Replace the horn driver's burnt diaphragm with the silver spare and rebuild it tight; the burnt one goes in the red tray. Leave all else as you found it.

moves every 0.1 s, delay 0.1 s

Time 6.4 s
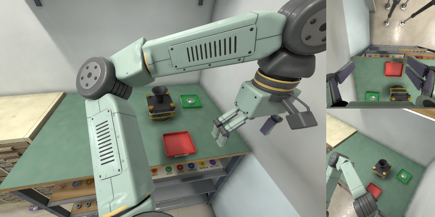C539 R549563305500600500402500481120e466533320 E489539

hold
R500497500
R500491500e500491500
R500484500e500483500
R500483500e499481501
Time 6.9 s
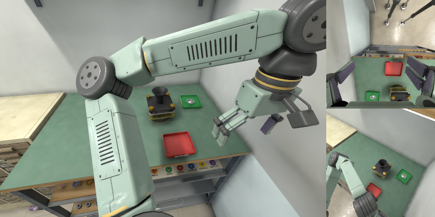C539 R549563304500600500402500481120e466533320 E489539

R500489500e500488500
hold
hold
hold
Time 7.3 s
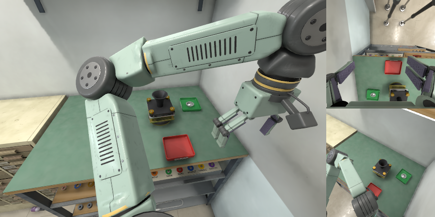C539 R549563305500600500402500481120e466533320 E489539

hold
hold
B508499499
B522498497
B539496494
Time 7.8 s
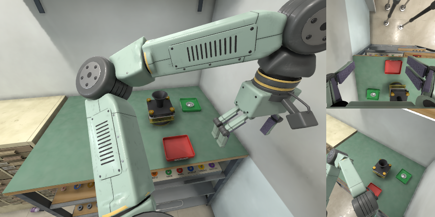C539 R549563305500600501402500481120e466533321 E489539

B550494492
B553494492
B548495493
B536496494
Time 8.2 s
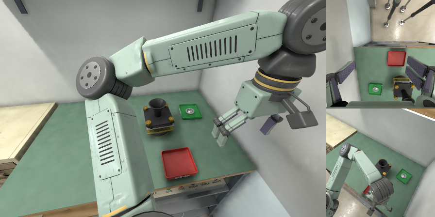C539 R549563304500600500402500481120e466533320 E489539

B520498497
hold
hold
hold
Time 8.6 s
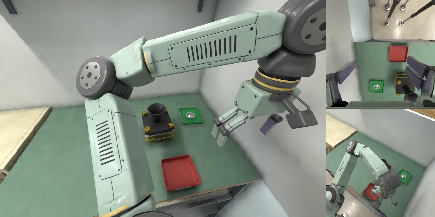C539 R549563305500600500402500481120e466533321 E489539

hold
hold
hold
E499503
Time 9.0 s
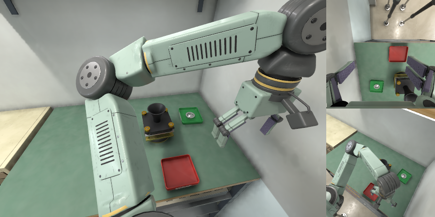C539 R549563305500600500402500481120e466533320 E489539

E494518
E487539
E482552
E484547
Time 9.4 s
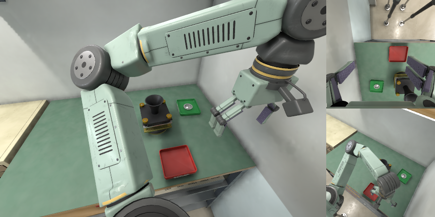C546 R546561308500600500403500478120e462531321 E487546

hold
hold
hold
hold
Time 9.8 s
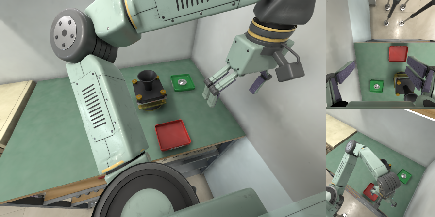C552 R544559311500600500403500474120e459529321 E485552

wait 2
R499500501500501500487
R492501508500505500500
R484501518500509500474
R474502528500512500500e479516497
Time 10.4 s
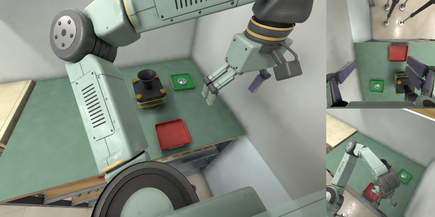C552 R541559314500600500402500479114e457532322 E485552

R468502535500514500470e471510489
R465502537500514500500e469503482
R464502539500514500474e471500480
R464502538501514500500e475497478
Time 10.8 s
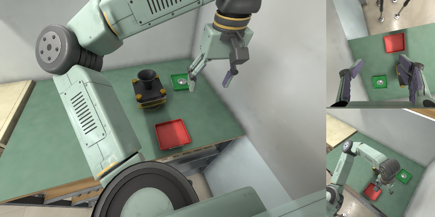C552 R528560328500600499400500498080e445536316 E485552

R465502538501514501480e480500483
R465502537501514501500e483499485
R464502539500515500478e486502489
R464504539501515500500e487499487
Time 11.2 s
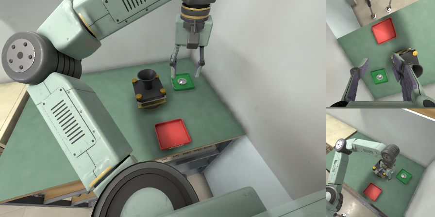C552 R514561344500600499402500518053e437536310 E485552

R466508537501514500484e490504492
R470516532501513501500
R478524524501512501500
R488524514501508501500e493509498
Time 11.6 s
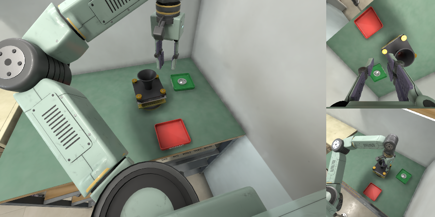C552 R500566358500600499407501537033e433541308 E485552

R497519505e495496492
R500512500e497493493
R500508499e498499497
R500504500e499501499
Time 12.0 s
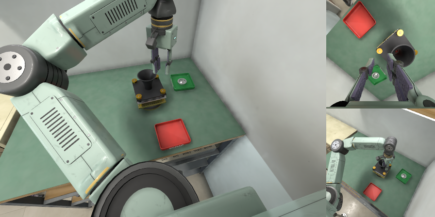C552 R498572360500600500409500542033e432540306 E485552

Re500501500
R501500500
hold
hold
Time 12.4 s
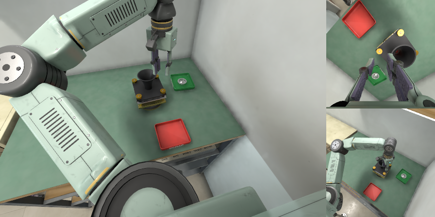C552 R499573360500600500409500542033e432540306 E485552

hold
R502509497501502503500
R504520496502504505500
R504528497503505505500
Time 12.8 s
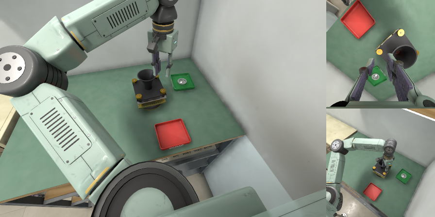C552 R499577359496600502410496544033e432540307 E485552

R501531499502505503500
R500531500501505502500
R500531500500505500500
R500526500499503498500
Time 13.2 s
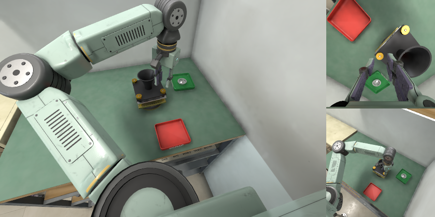C552 R500590359493600504414492550033e430546308 E485552

R499521500498501496500
R499515500497500496500
R499511500498500496482
R500507500499500497500
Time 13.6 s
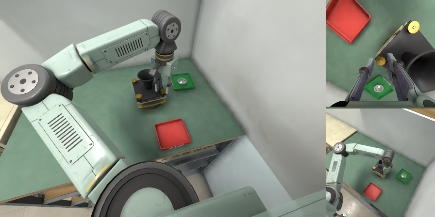C552 R500597359498600501414498551033e428552307 E485552

R500504500499500498500
hold
hold
hold
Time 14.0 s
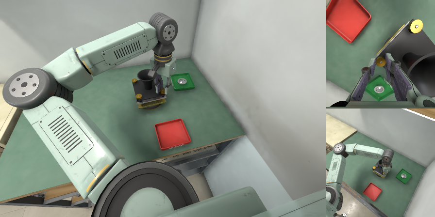C552 R499598359500600500414500551024e427553307 E485552

hold
hold
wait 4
R500501500500477500500
R500501500500455500500
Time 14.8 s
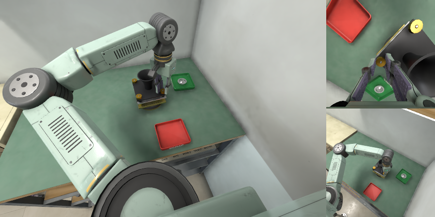C552 R499598359500600500409500542024e427552307 E485552

R500501500500443500500e501479493
R500501500500443500500
R500501500500442500500
R500501500500442500500
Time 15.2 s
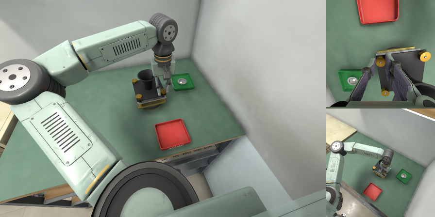C552 R499598359500600500407500464024e428544304 E485552

R500501500500442500500e501492497
R500501500500442500500e501498500
R500501500500443500500e501498500
R500501500500442500500e500502501
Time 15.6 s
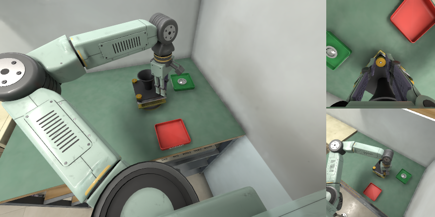C552 R499598359500600500463500407024e428542303 E485552

R500501500500442500500
R500501500500444500500e499504501
R500501500500444500500
R500501500500443500500e499504501
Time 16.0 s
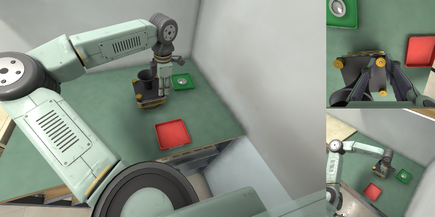C552 R499598359500600500534500406024e428541303 E485552

R500501500500443500500e499502500
R500501500500443500500e500499499
R500501500500443500500e499501500
R500501500500443500500
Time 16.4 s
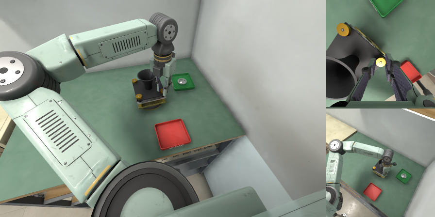C552 R499598359500600500595500470024e428541303 E485552

R500501500500443500500e499503501
R500501500500442500500e500502500
R500501500500443500500e499504501
R500501500500443500500e500501500
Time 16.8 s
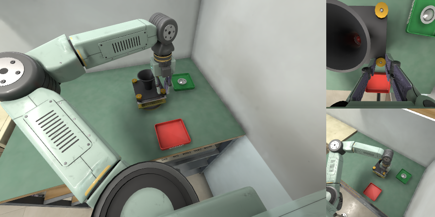C552 R499598359500600500587500548024e428541303 E485552

R500501500500442500500e500498499
R500501500500443500500e499502500
R500501500500443500500
R500501500500447500500e502491497
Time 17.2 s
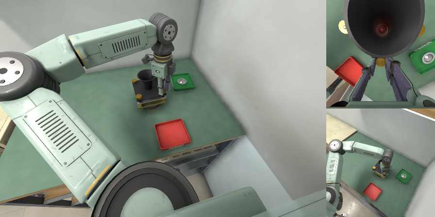C552 R499598359500600500523500597024e429541303 E485552

R500501500500466500500
R500501500500485500500
hold
hold
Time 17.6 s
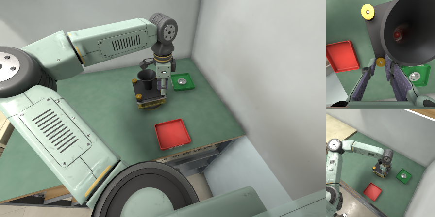C552 R499598359500600500493500600024e429538302 E485552

R500501500500503500510
R500502500500509500507
R500502500500526501500
R500500500501544502500
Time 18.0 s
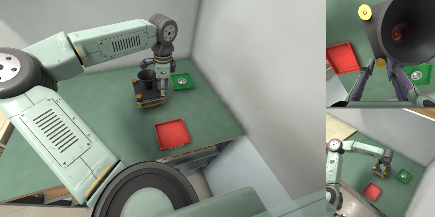C552 R499599359500600500508500600031e429540303 E485552

R500500500501555503500
R501500500500556503500
R501500501499556503500e500516508
R500500500499557503500
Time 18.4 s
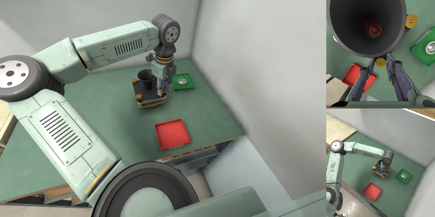C552 R500599359497600502577502563031e428546306 E485552

R500500500499557502500
R500500500498557502500
R500501500497557502500e500506503
R500500501497556501500e500499500
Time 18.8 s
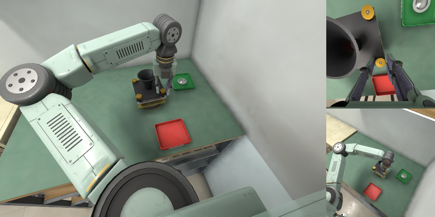C552 R500598359496600502600505497031e428550307 E485552

R500500500497556501500
R500500500498556501500e500499499
R500500500498557501500e500496498
R499500500498557502500
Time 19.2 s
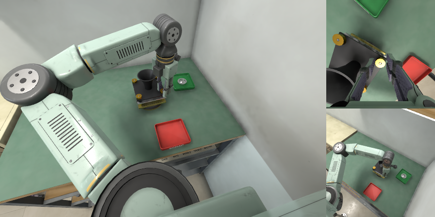C552 R499598359496600502559504420031e428549307 E485552

R500500500497557501500e500507503
R500501500497556501500e501497500
R500500500497557501500
R500500500498557502500e499502500
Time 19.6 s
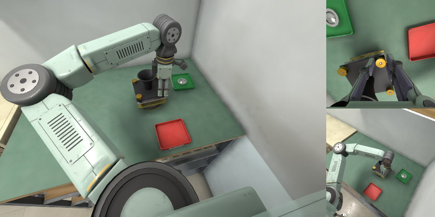C552 R499599359495600502492502400031e428551307 E485552

R500500500498556501500e501496499
R500501500498557501500
R500500500497556500500
R500500500497557500500e499500499
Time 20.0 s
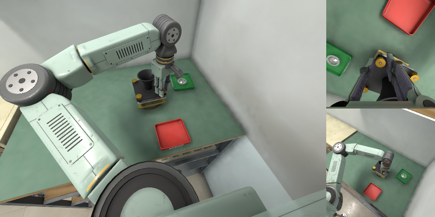C552 R500599359496600502417498445031e428552308 E485552

R499500500497557500500e499497498
R500500500498556499500
R501501500498556498500
R500501500498553498484
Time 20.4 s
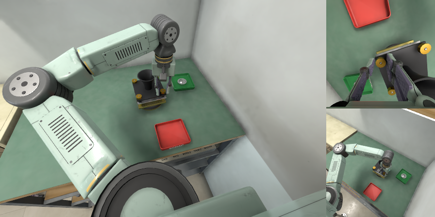C552 R499599359499600501403499523031e427555308 E485552

R500500500499537499500
R500500500500514500500
R501500500500483500500e500483495
R500500500500458500500e501468490
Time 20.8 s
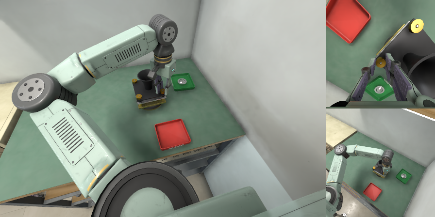C552 R499599359500600500410500544024e427555308 E485552

R500500500500444500500
R500500500500442500500
R500500500500442500500e502489497
R500500500500442500500
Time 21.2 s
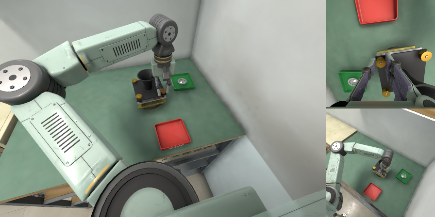C552 R499599359500600500406500466024e428545305 E485552

R500500500500442500500
R500500500500443500500e503486496
R500500500500442500500e502494499
R500500500500443500500e499505502
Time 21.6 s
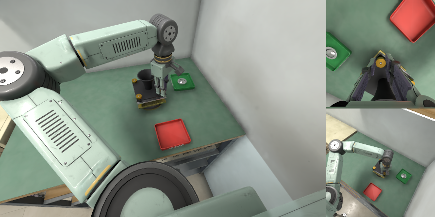C552 R499599359500600500461500408024e429541303 E485552

R500500500500442500500
R500500500500443500500e500502501
R500500500500442500500e500500500
R500500500500442500500e499502500
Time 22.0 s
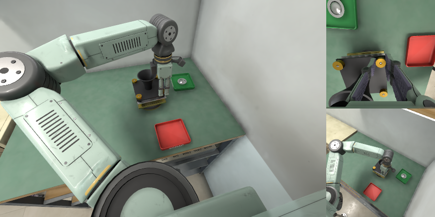C552 R499599359500600500541500409024e428542304 E485552

R500500500500441500500e499500499
R500500500500442500500e500498499
R500500500500443500500e499501500
R500500500500442500500
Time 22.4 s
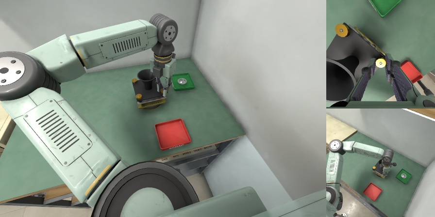C552 R499599359500600500595500469024e428542303 E485552

R500500500500443500500e499503500
R500500500500442500500e499501499
R500500500500443500500e499502500
R500500500500443500500e499501500
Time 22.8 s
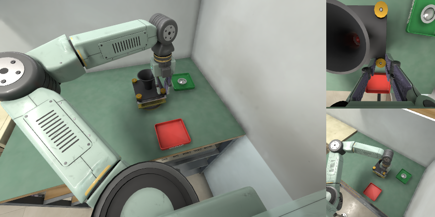C552 R499599359500600500588500547024e428541303 E485552

R500500500500441500500e500498499
R500500500500442500500e500501500
R500500500500443500500
R501500500500447500500e503489497
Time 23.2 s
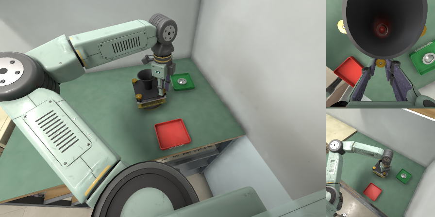C552 R499598359500600500524500597024e428541303 E485552

R500500500500465501500
hold
R500500500
R500500500500500500500
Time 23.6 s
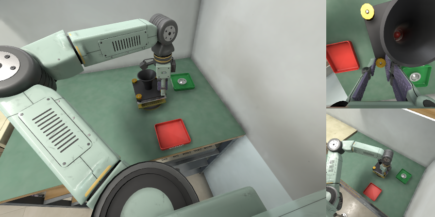C552 R499599359500600500493500600024e429538302 E485552

R500500500500500500510
R500500500500502500507
R500500500500508500500
R500500500500526501500
R500500500501545502500
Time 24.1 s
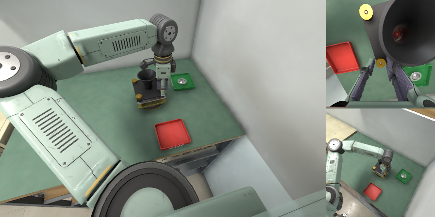C552 R499599359500600500502500600031e429539303 E485552

R501500500500554502500
R501500500500556503500e499517508
R500500501500556503500
R500500500499556503500
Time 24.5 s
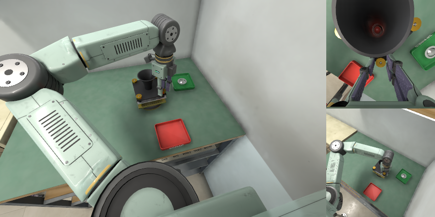C552 R500598359497600502571501570031e428546306 E485552

R500500500498556502500
R500500500498556502500
R500500500498557502500e500507503
R500500500497557501500e500499500
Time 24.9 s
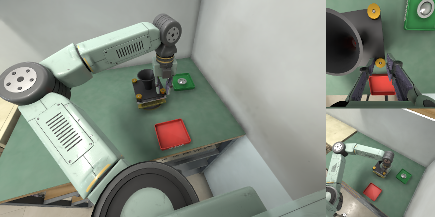C552 R499598359496600502600505497031e428550307 E485552

R500500500497556501500
R500500500497556501500e499505501
R500500500498557501500e501496499
R500500500498556502500
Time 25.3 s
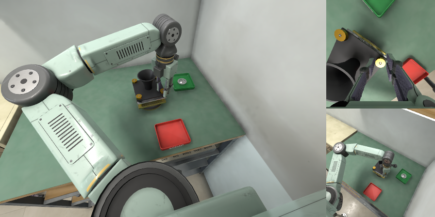C552 R500599359496600502574504433031e428551308 E485552

R500500500498557502500e500503501
R500500500497557501500e500498499
R499500500497556501500
R500500500497556501500
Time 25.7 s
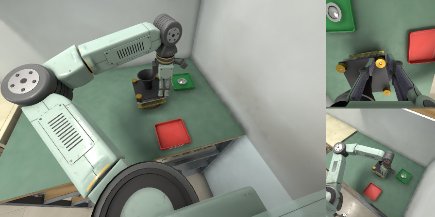C552 R499598359495600502492502400031e428550307 E485552

R501501500498556501500e500497499
R500501500498557501500
R499499500498557501500
R500500500497556500500e500499499
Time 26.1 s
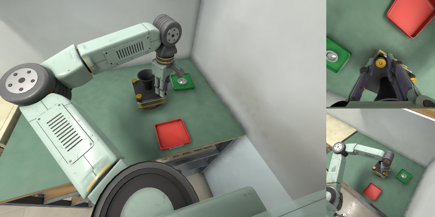C552 R499599359496600503422498437031e428552308 E485552

R500500500497556499500e500496498
R500499500497558499500
R500500500498557498500
R500501500498554498484
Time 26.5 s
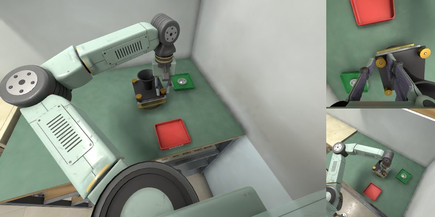C552 R499598359499600501401499513031e427554308 E485552

R500500500499536499500
R500500500500513500500
R500500500500483500500e500490497
R501500500500457500500e501470491
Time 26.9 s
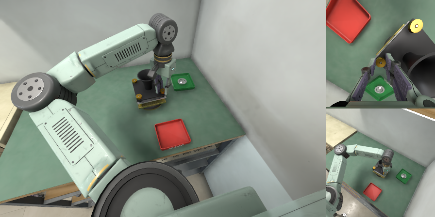C552 R499598359500600500413500550025e427555308 E485552

R500500500500445500500
R500500500500443500500
R500500500500443500500e502488497
R500500500500443500500
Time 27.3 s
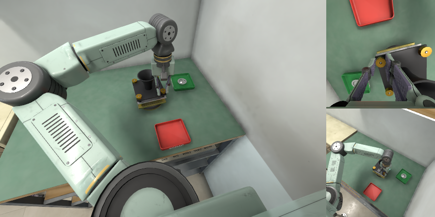C552 R499599359500600500403500476024e428546305 E485552

R500500500500442500500
R500500500500442500500
R500500500499443500500e502494499
R500500500499443500500e500506503
